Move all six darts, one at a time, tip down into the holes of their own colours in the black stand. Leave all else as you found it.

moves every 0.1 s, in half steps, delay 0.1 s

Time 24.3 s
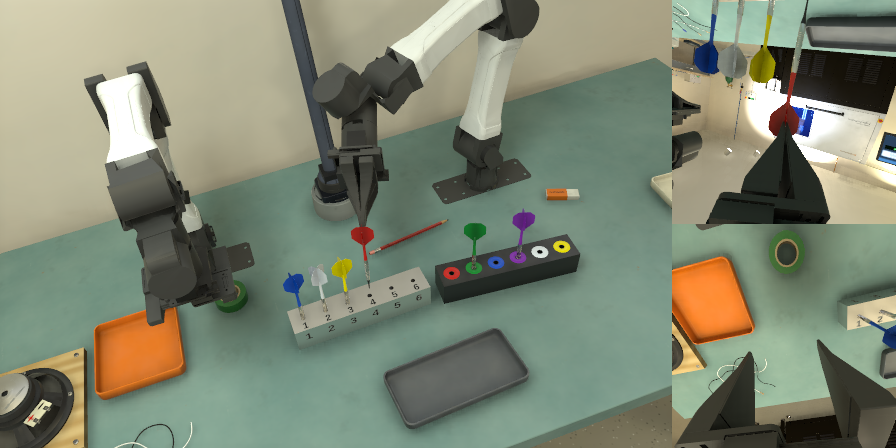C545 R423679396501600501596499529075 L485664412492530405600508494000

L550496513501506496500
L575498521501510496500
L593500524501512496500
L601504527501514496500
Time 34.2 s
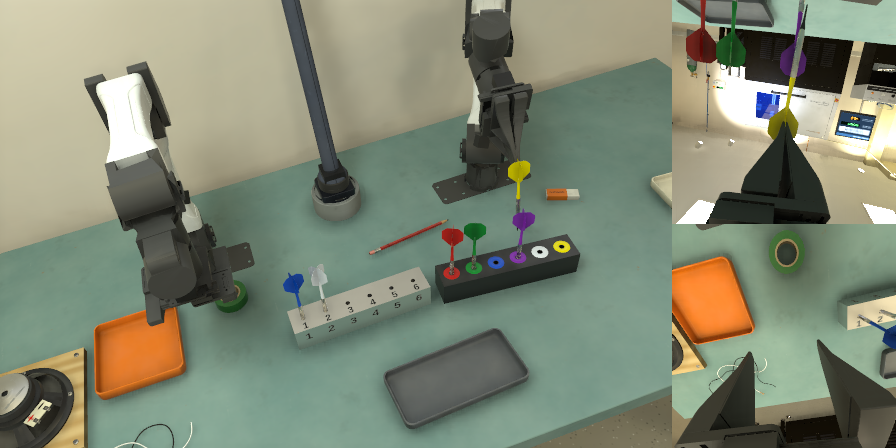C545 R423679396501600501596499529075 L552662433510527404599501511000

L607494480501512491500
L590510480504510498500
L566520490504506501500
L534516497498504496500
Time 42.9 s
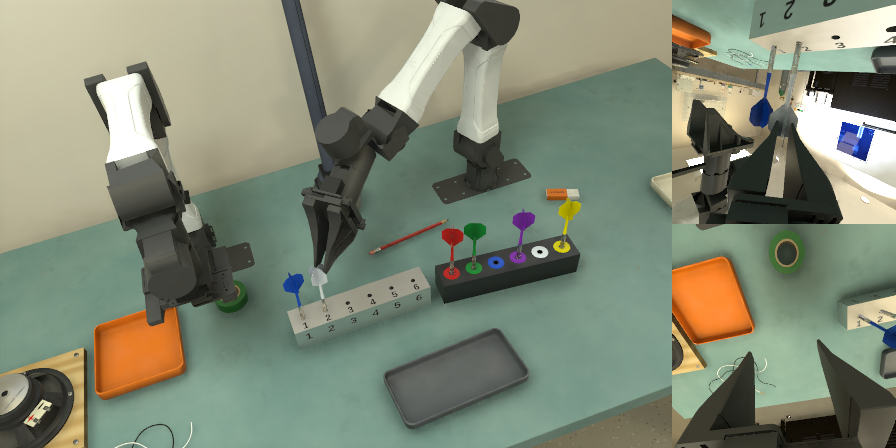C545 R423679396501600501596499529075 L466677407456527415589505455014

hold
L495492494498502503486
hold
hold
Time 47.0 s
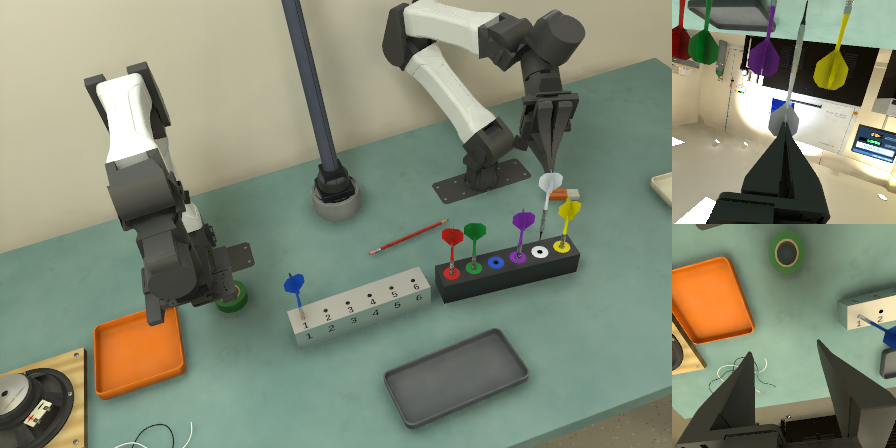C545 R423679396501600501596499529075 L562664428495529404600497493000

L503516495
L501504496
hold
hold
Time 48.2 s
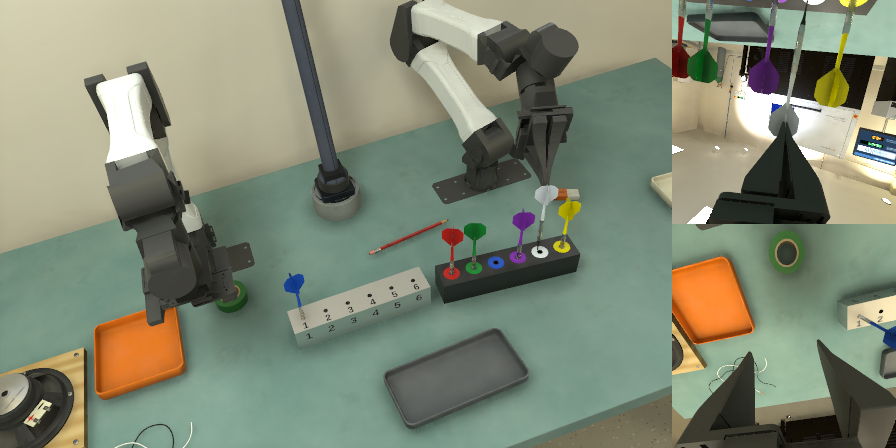C545 R423679396501600501596499529075 L562667427495530405600496494000

hold
L504492501498500499500
L507492500500500500500
L506492502
L504492501
L502492501498502499500
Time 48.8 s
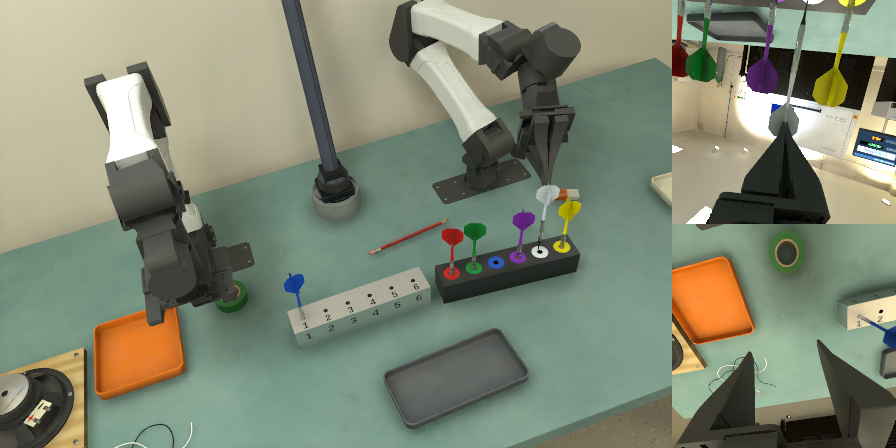C545 R423679396501600501596499529075 L563667427496530405600497494000

hold
L500492500
hold
L500494500
L500500500
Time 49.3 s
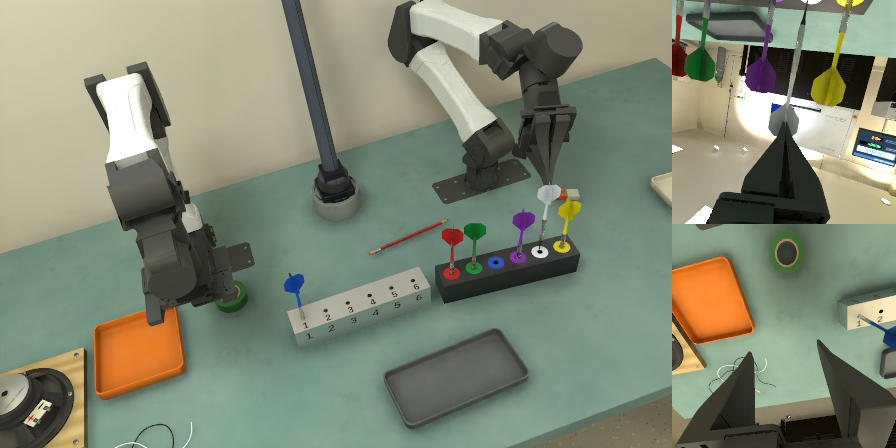C545 R423679396501600501596499529075 L563667427495530405600497494000

L500506500497500498500
L500514500
L501524498
L500528497
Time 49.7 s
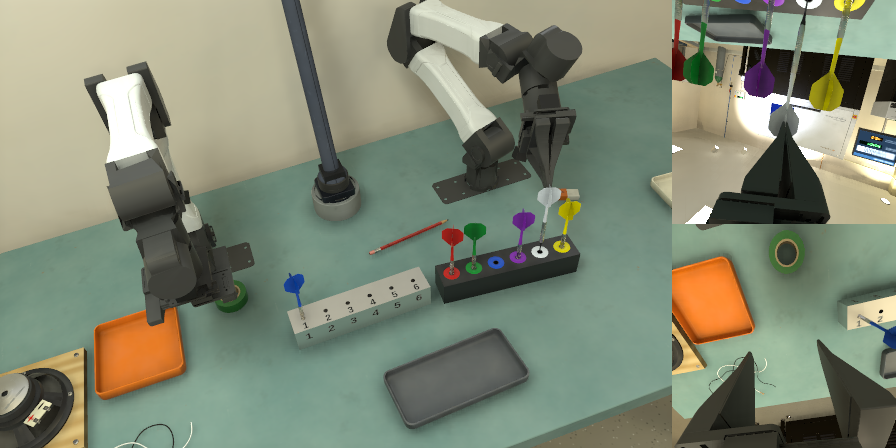C545 R423679396501600501596499529075 L563669428496530405600496494000

L501532496498498499500
L502536497
L505538496
L505534496
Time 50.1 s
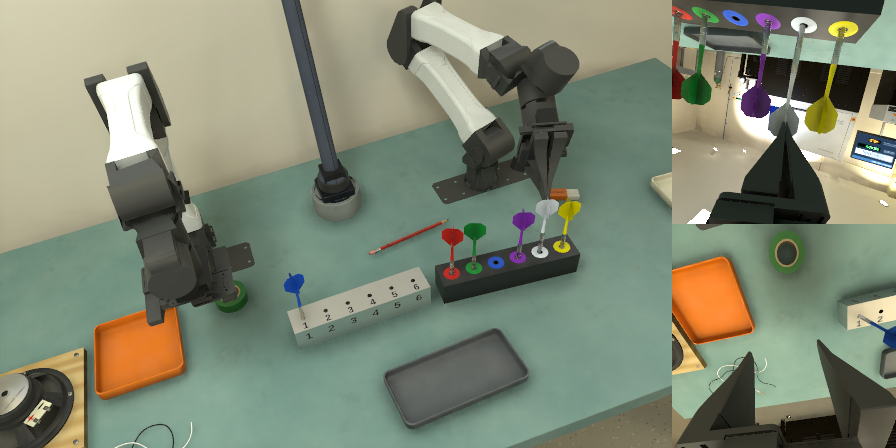C545 R423679396501600501596499529075 L563675427496530405600496495000

L502526497
L501514498
hold
hold
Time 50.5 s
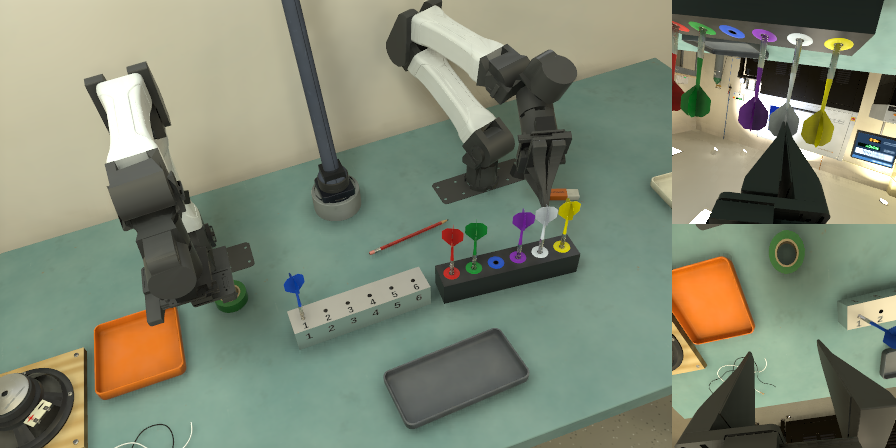C545 R423679396501600501596499529075 L563679427496529404600496495000

hold
L504508498500500500514
hold
hold
hold
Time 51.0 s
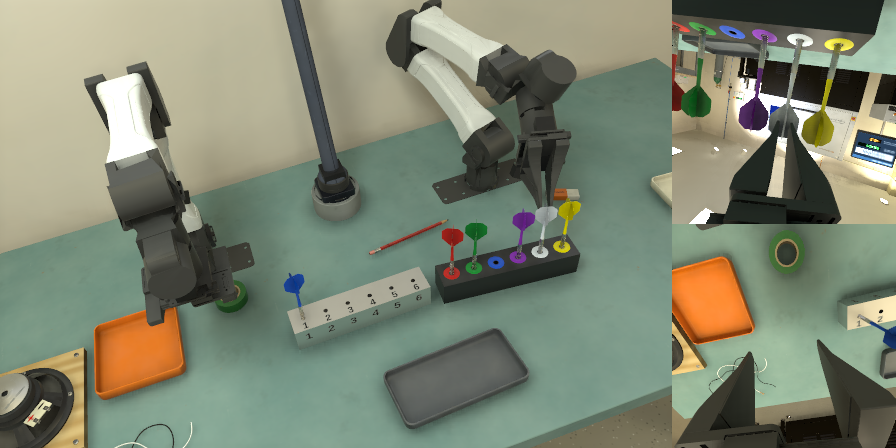C545 R423679396501600501596499529075 L563679428496530405600496495014

hold
hold
L501484506498500499505
L498462513497500498500
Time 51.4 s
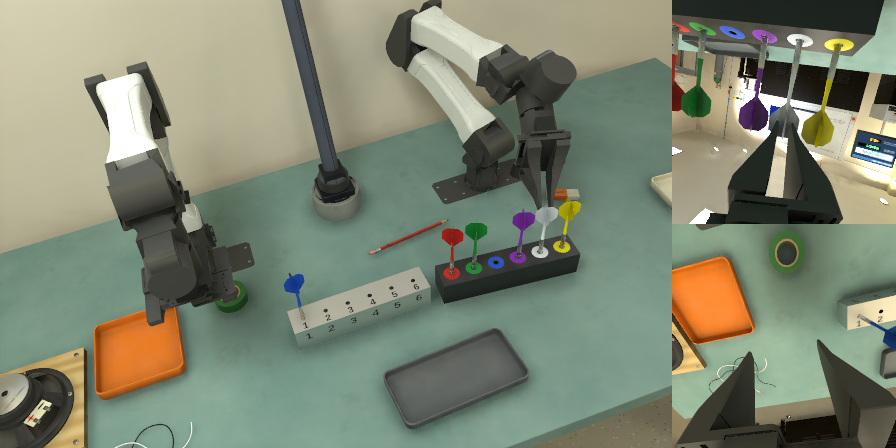C545 R423679396501600501596499529075 L563679428496530405600496495014

L485448518497498500500
L466448513497494500500
L440466502497492505500
L412488490498492510500
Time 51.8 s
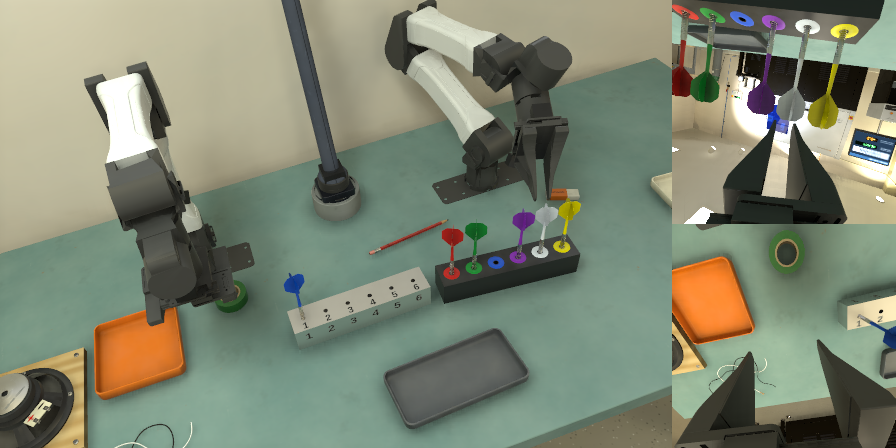C545 R423679396501600501596499529075 L561672430498529404600497497019

L391496482498492513500
L384498477501492513500
L382502480503492510500
L378502483503492507500
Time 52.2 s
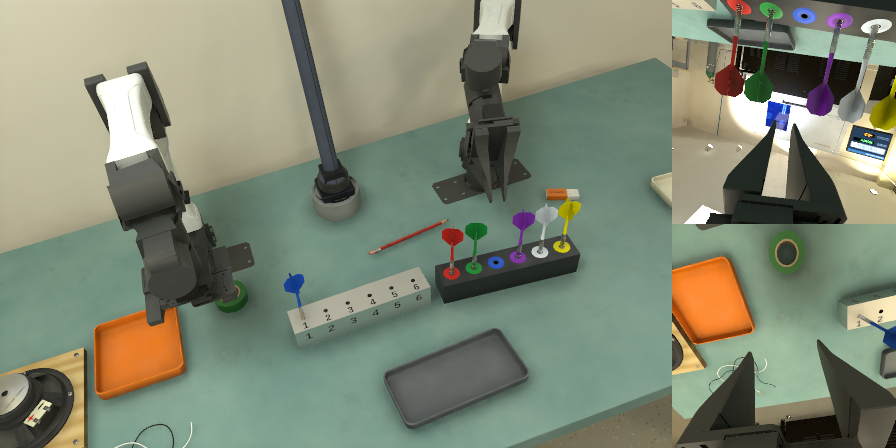C545 R423679396501600501596499529075 L540670427501528404600505503019

L373496482498492506500
L373494479497492508500
L371498478498492506500
L366510479502494501500
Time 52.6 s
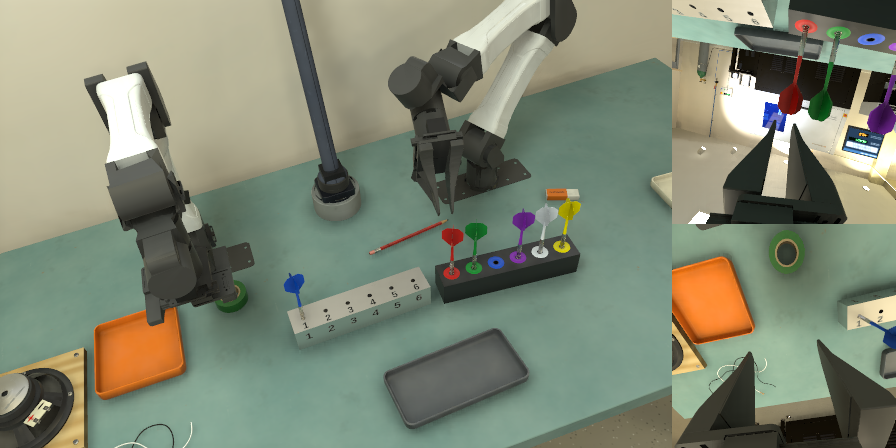C545 R423679396501600501596499529075 L518673424507531405599507510019

L363512482502494501500
L368512483500490500500
L373512486498490499500
L378512485500492497500
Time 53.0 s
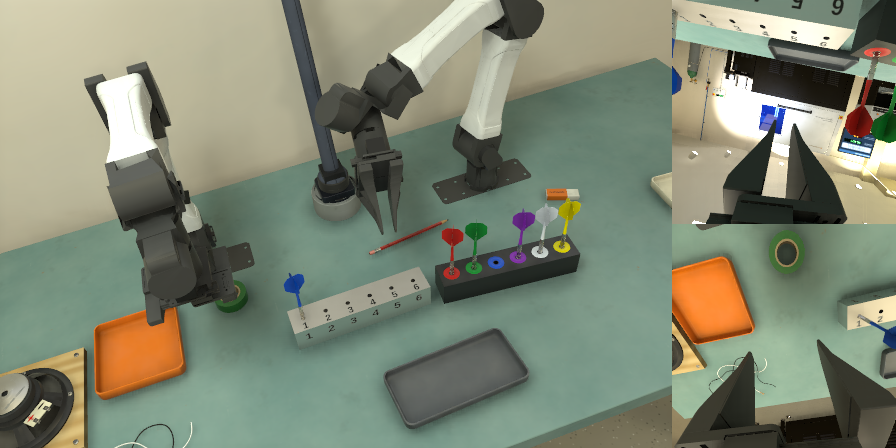C545 R423679396501600501596499529075 L491676420512533406598509516019

L383512479499492494500
L385510473499490494500
L394512467500490497500
L413514468500492497500
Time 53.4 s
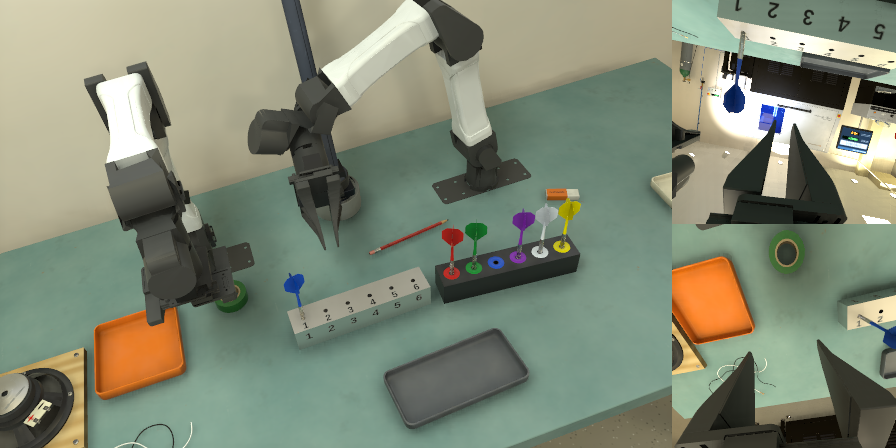C545 R423679396501600501596499529075 L467677416518534407597509522019

L439516472501494496500
L463518476
L483518486
L496516492
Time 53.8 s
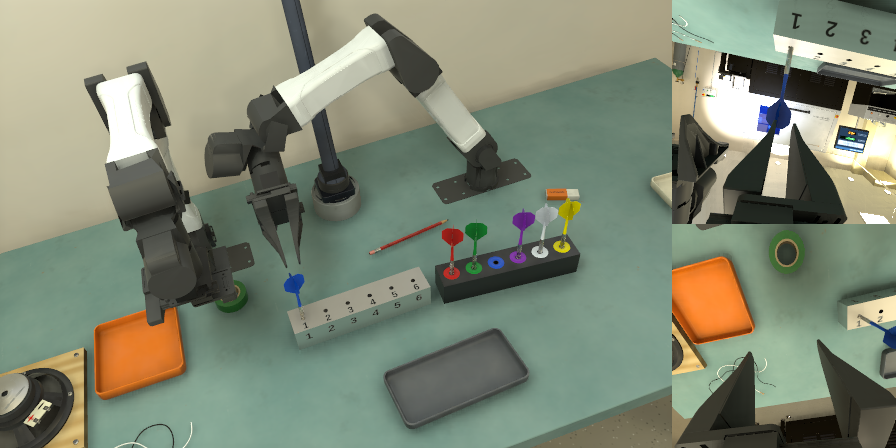C545 R423679396501600501596499529075 L454680410521534409596509526019

hold
L500508493
hold
hold
L504508483
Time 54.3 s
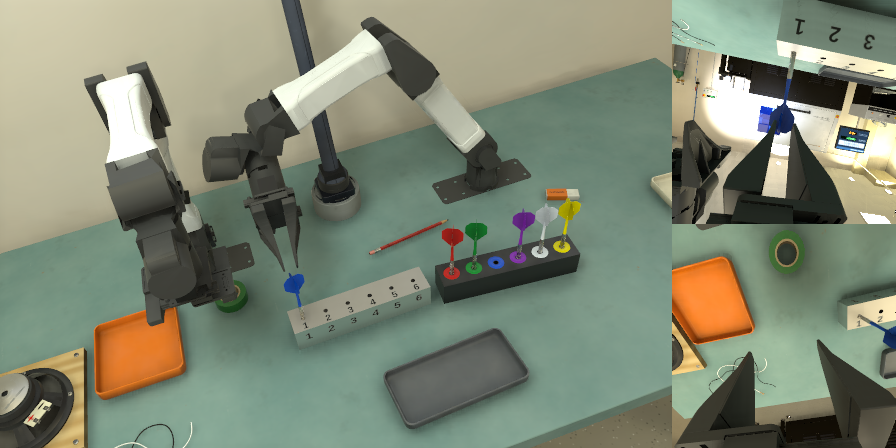C545 R423679396501600501596499529075 L454680410521534408596509526019

L507506473498498496500
L509502467498498499500
L506500470499500502500
L504502476
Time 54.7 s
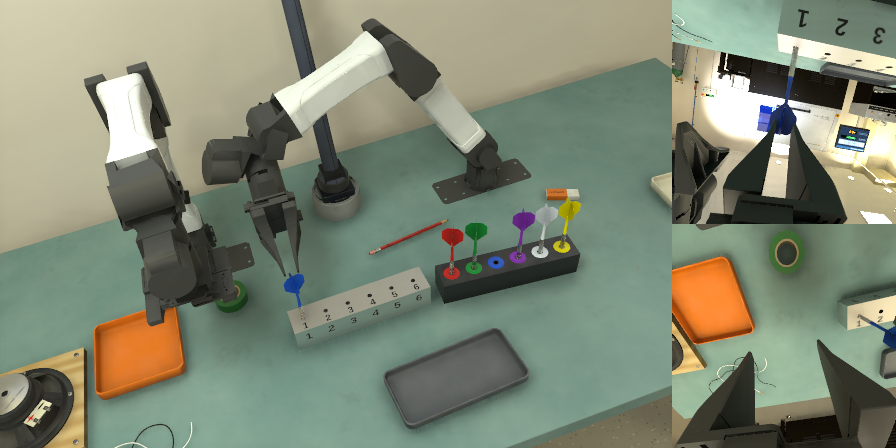C545 R423679396501600501596499529075 L454680406522533408596509526019

L503502485
hold
hold
hold
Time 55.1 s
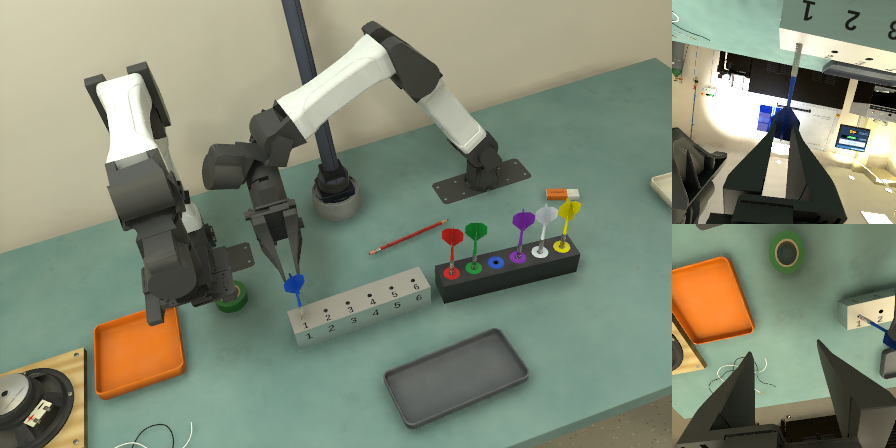C545 R423679396501600501596499529075 L455680403522533408596509526019

L501498496502502501481
hold
hold
L500500500500500503500
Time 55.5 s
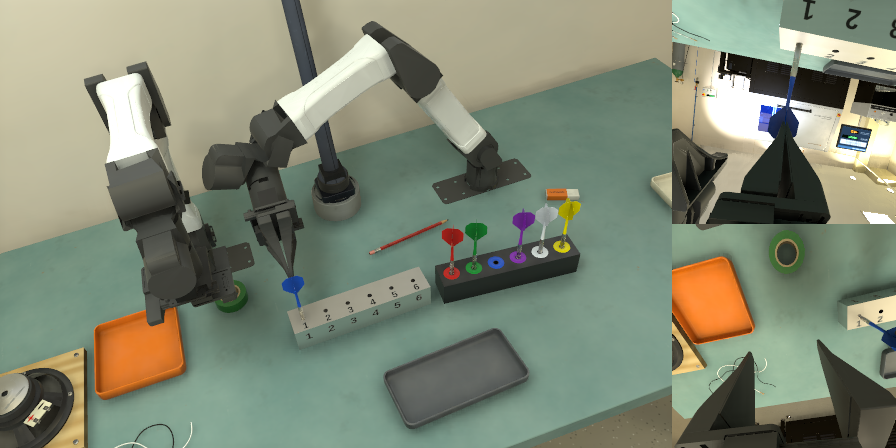C545 R423679396501600501596499529075 L455680403522533408596508526000

L501488498
L500466497
L500446497
L500434497500500503500
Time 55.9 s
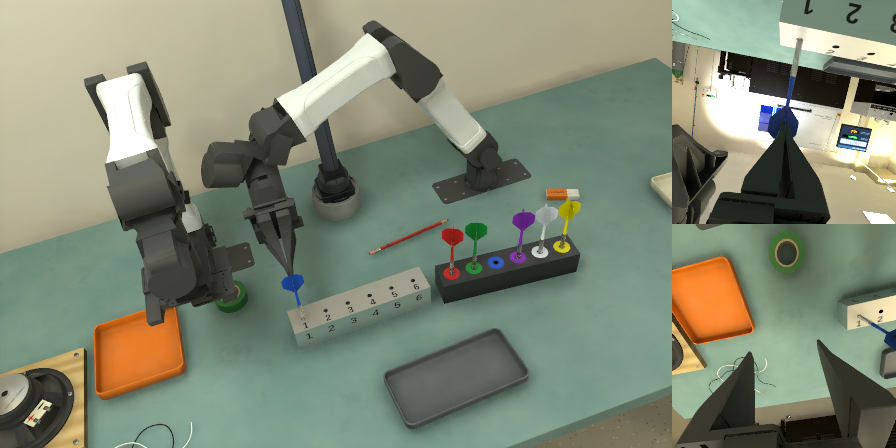C545 R423679396501600501596499529075 L455678403522533408596508526000

L501438498502500501500
L503444500
L504462501
L503486500
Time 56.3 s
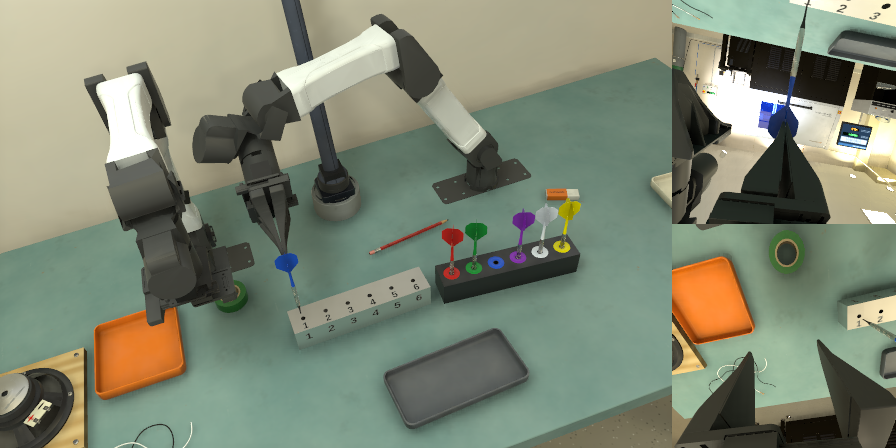C545 R423679396501600501596499529075 L455666403521533408596509526000

hold
hold
hold
L513500502
L530500509500502500500
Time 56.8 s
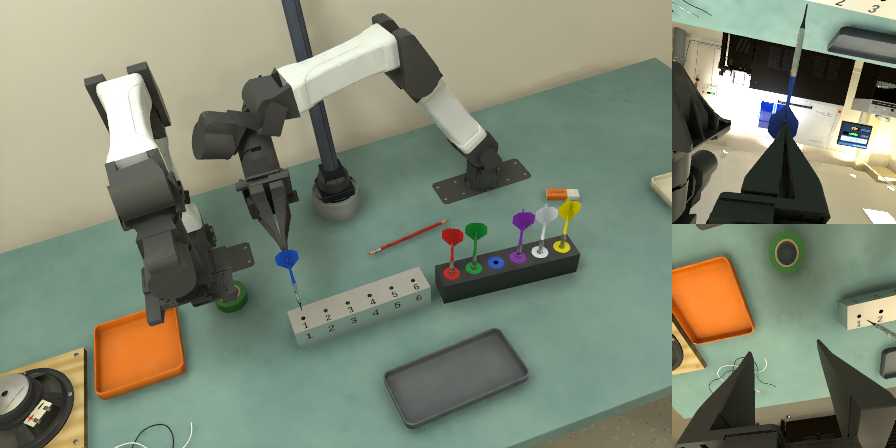C545 R423679396501600501596499529075 L455665403522533408596508526000

L556494522500506500500
L575484533499508502500
L592476543499510504500
L599480547499512504500
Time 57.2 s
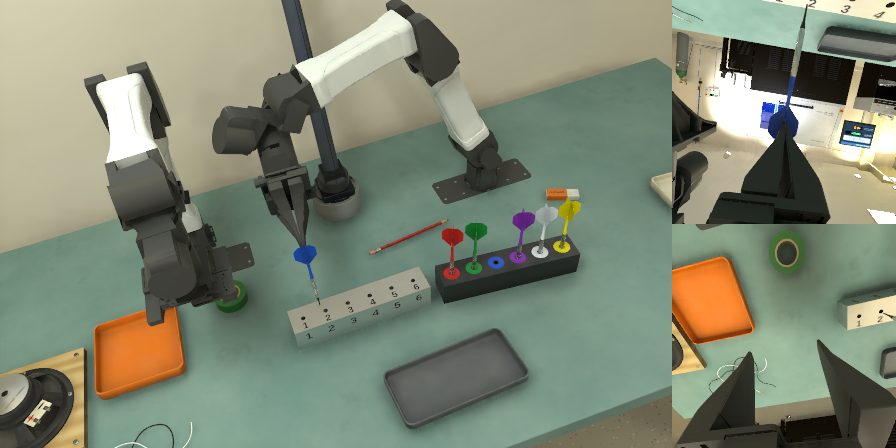C545 R423679396501600501596499529075 L464666407520533407597506523000

L602492547498512503500
L604502544499512502500
L610506545500512500500
L612502547500512500500
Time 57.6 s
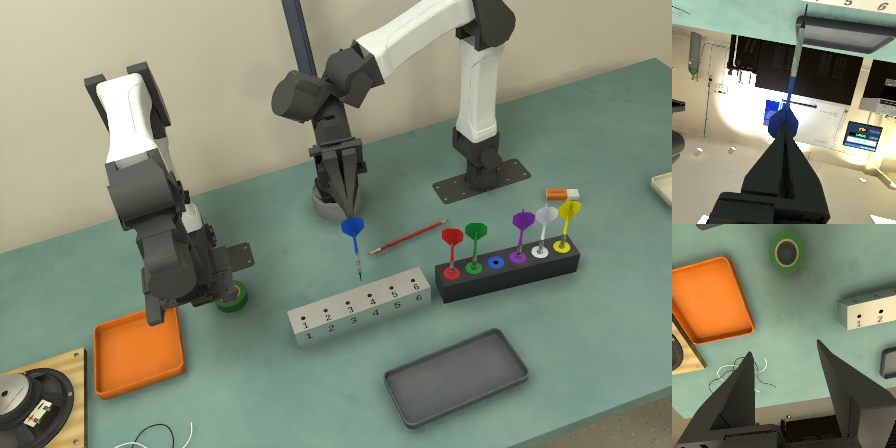C545 R423679396501600501596499529075 L484663416512531406598508515000

L613504548501514498500
L613510548502514497500
L612512547502514497500
L608512541502514497500
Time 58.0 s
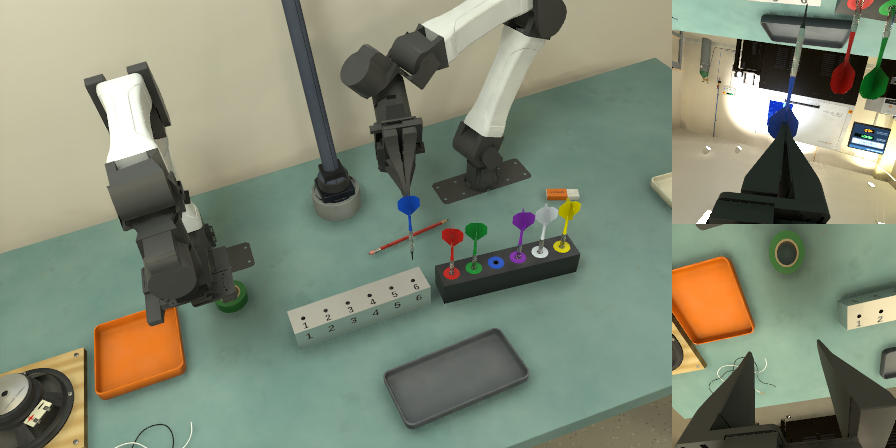C545 R423679396501600501596499529075 L507663425505530405599507508000

L609514530501514496500
L609516515502514494500
L595512493500512493500
L573504476497512493500
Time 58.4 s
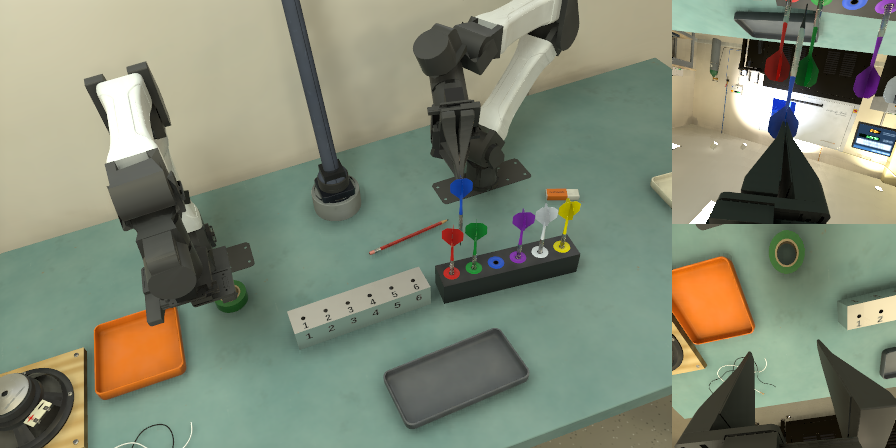C545 R423679396501600501596499529075 L528663430498528404600507500000

L547510467499512494500
L527520468502510497500
L513528478501506498500
L508526486497502500500
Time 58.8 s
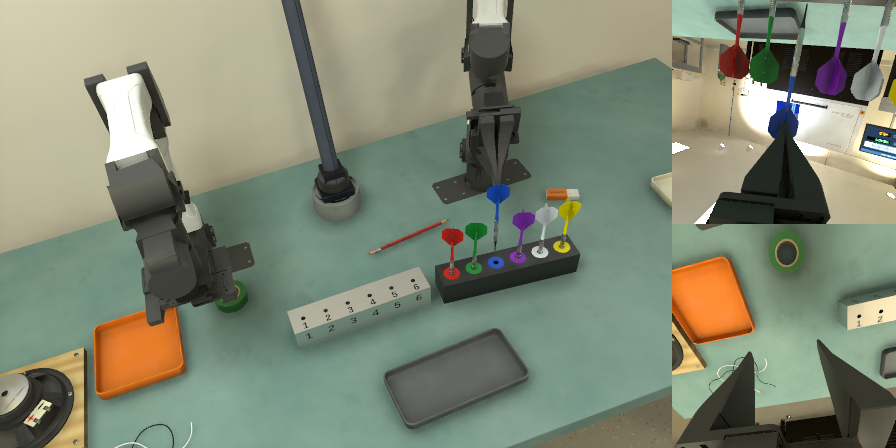C545 R423679396501600501596499529075 L540664425494527404600501494000

L502516494
L499508494
hold
hold
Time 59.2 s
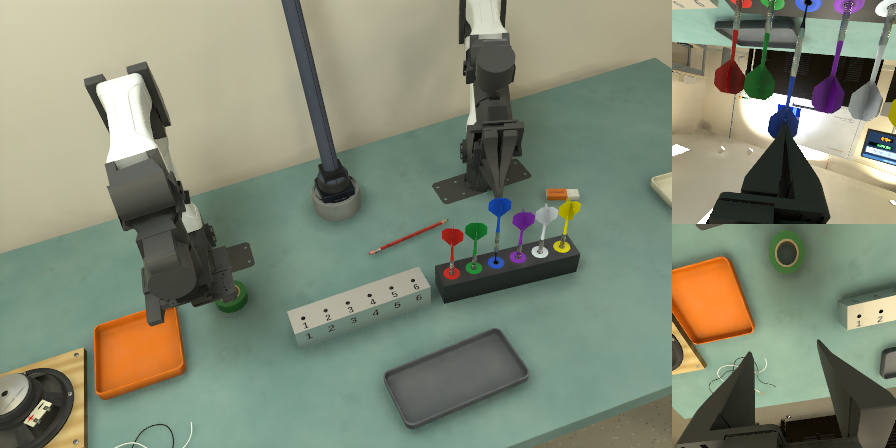C545 R423679396501600501596499529075 L541668424493527404600501493000

hold
L500500497
L502502497497500500500
L501508496
L500510497
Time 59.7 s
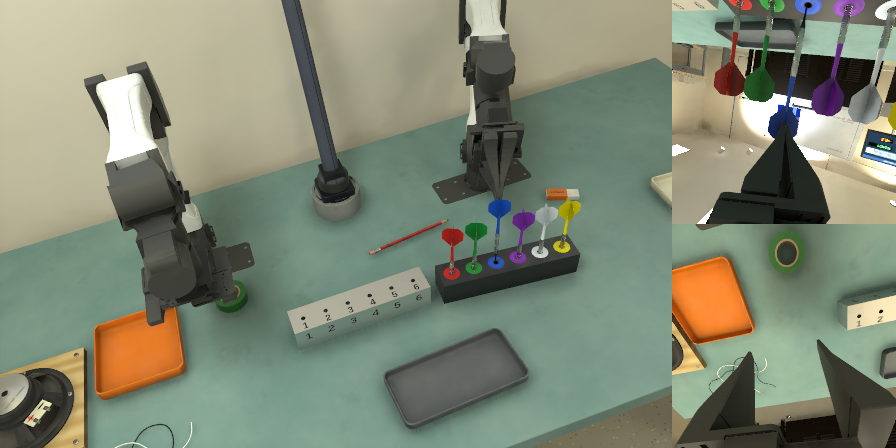C545 R423679396501600501596499529075 L541669424493527404600501493000

L498518496
L499526494
L501532496496500502500
L500536497
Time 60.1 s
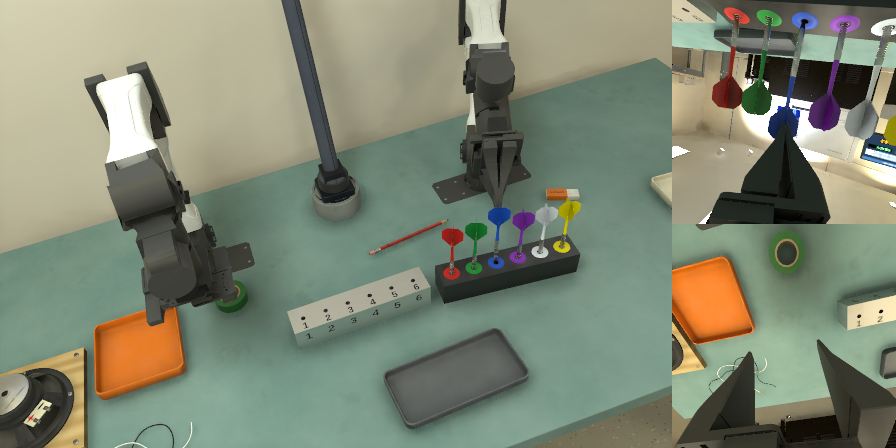C545 R423679396501600501596499529075 L541673423493528404600501493000

L500530497
L498522496
L498512496
hold
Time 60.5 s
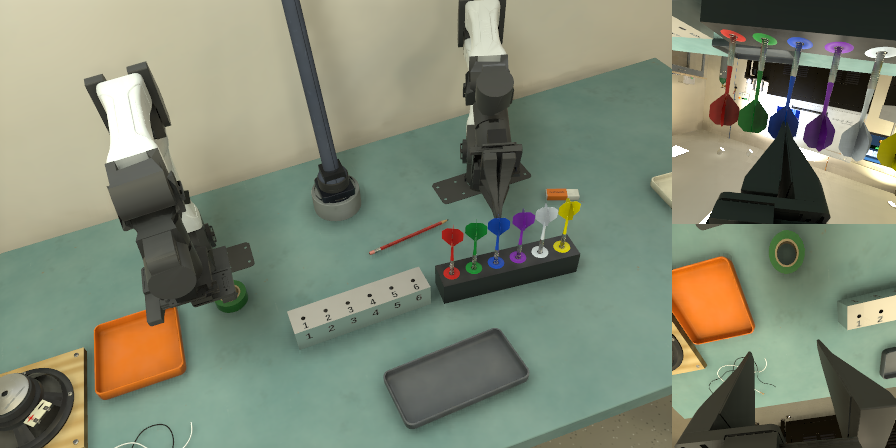C545 R423679396501600501596499529075 L541678423493527404600501493000

L497506498499500502500
hold
L500504497
hold
L498504496499500502514
hold
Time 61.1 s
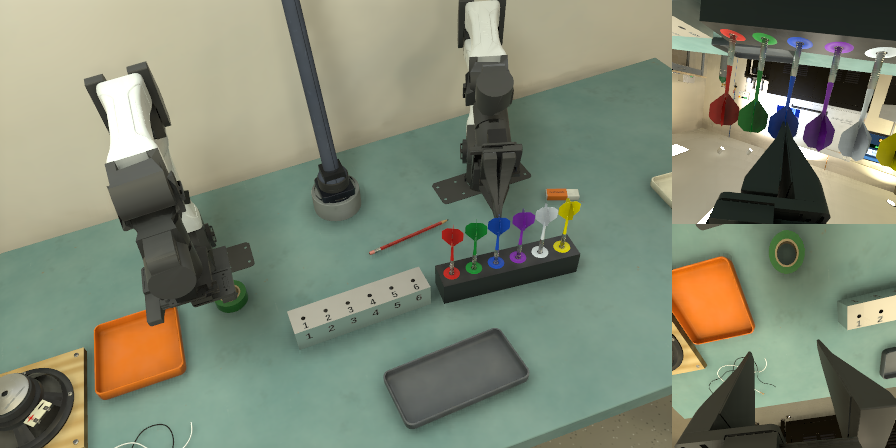C545 R423679396501600501596499529075 L541679423493527404600501493000

L500504497
hold
L498502499
L500486510
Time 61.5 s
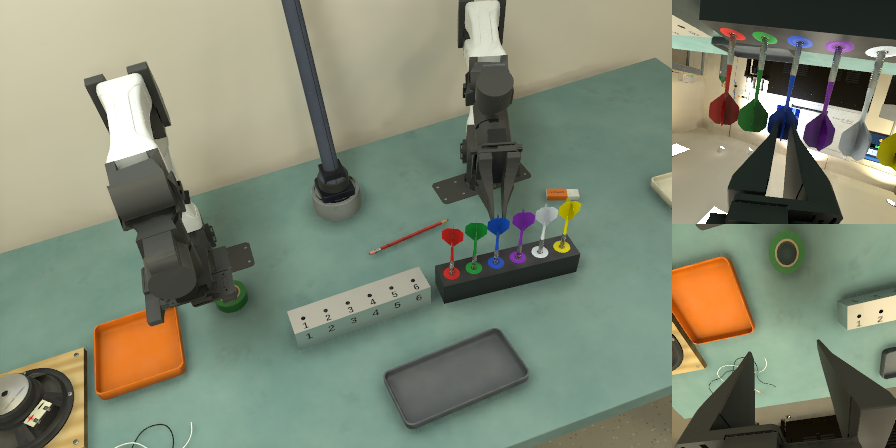C545 R423679396501600501596499529075 L541679423493526404600501493014

L501466523496498502500
L504442537
L505422545
L507414546500500503500
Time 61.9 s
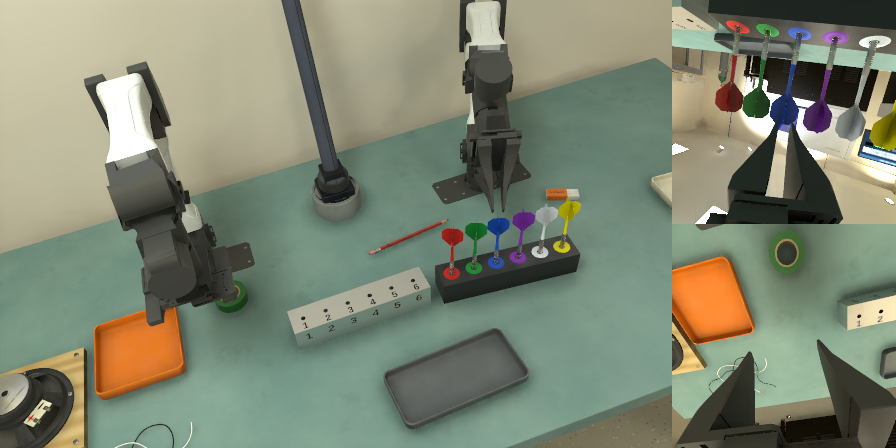C545 R423679396501600501596499529075 L542672428494526404600501494014

L507420546504500501536
L505428542
L499444536
L499462526
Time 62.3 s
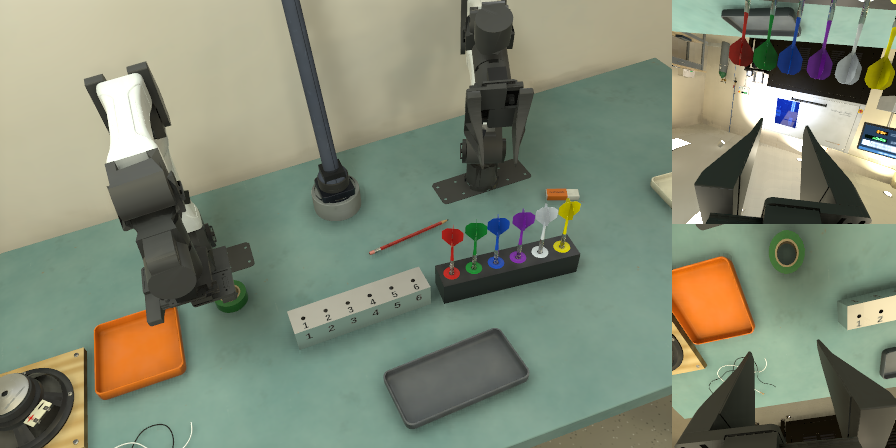C545 R423679396501600501596499529075 L543657436494526404600502495050

L500478514
L501488508502500501500
hold
hold
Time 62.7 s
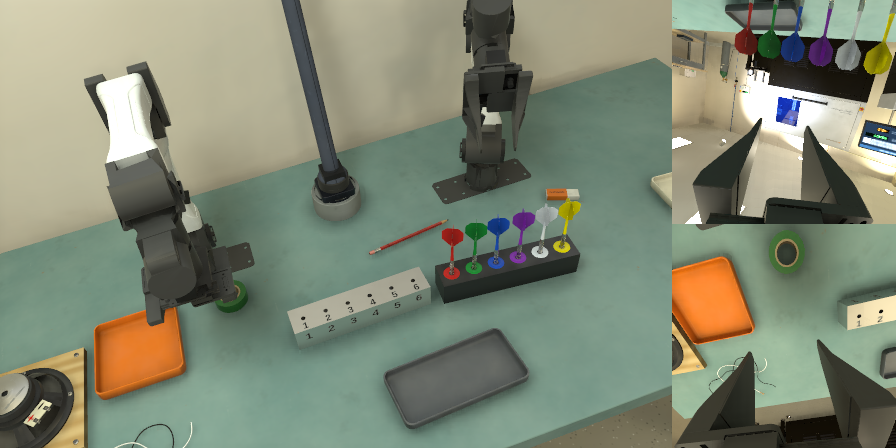C545 R423679396501600501596499529075 L543653438494526404600502495050

hold
hold
hold
hold
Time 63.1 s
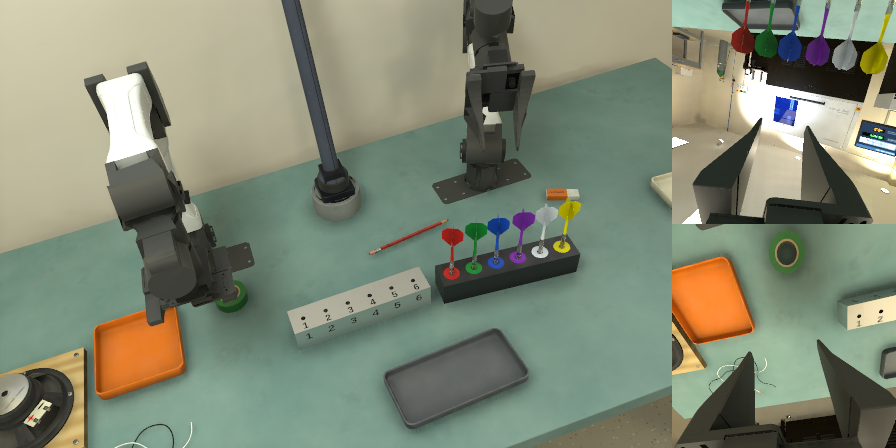C545 R423679396501600501596499529075 L543653438495526404600502495050

hold
hold
hold
hold
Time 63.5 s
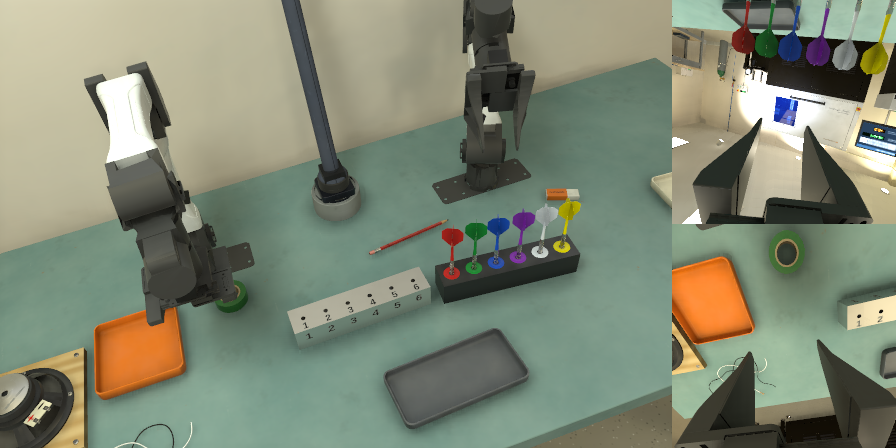C545 R423679396501600501596499529075 L543653438495526404600502495050

hold
hold
hold
hold
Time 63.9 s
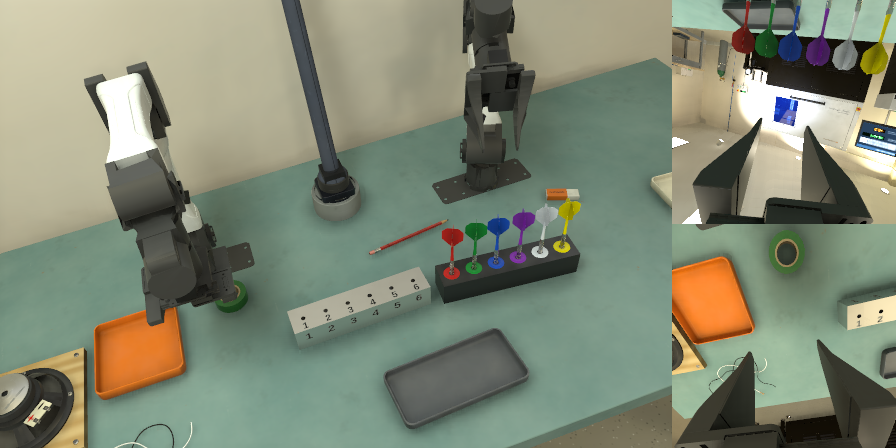C545 R423679396501600501596499529075 L543653438495526404600502495050

done
